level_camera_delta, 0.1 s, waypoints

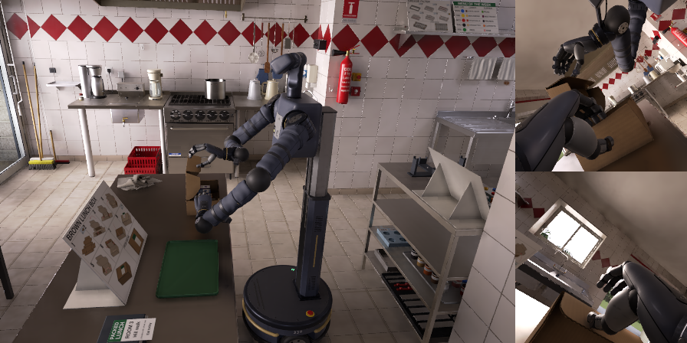R -274 605 1589, -83 55 -11, -55 -83 -7, 45, tips 15 16 124, 21 76 125, 4 76 125, -13 76 122, -27 79 109. L -211 794 1508, -12 56 82, 7 83 -55, 32, tips 15 -23 125, 21 -70 126, 4 -70 125, -13 -70 122, -28 -73 109. Base. Camera 1740, 1 38 93, 100 -3 0

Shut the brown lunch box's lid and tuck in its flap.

R491511498504500472505t501495501i500500500m500499500r500499500l500499500 L500508499498500498486t500500500i501502500m501515495r500500500l500500500 B500500499
